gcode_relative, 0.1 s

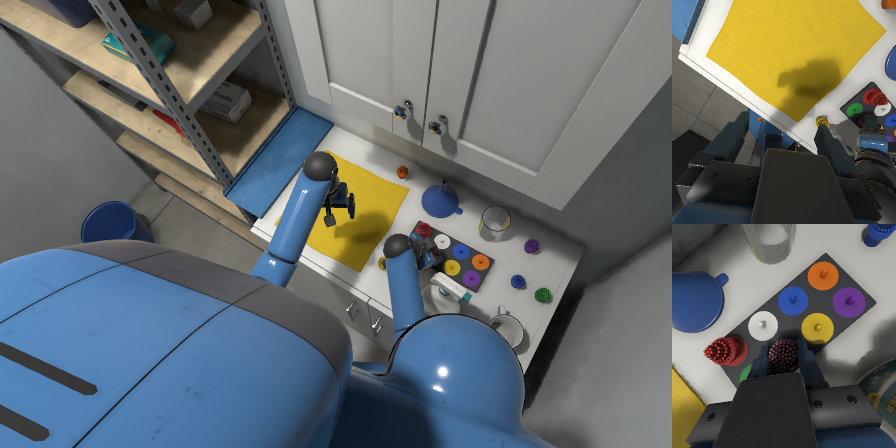R 487 -267 39, 26 -46 -85, -87 -50 1, 36. L 536 12 210, 0 0 -100, 0 -100 0, 94. Base. Camera 39 -152 1246, 40 13 -91, 7 -99 -11

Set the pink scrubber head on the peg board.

T1 G91 G1 X0.0 Y0.0 Z0.0 A0.0 B0.0 C0.0 S48.2
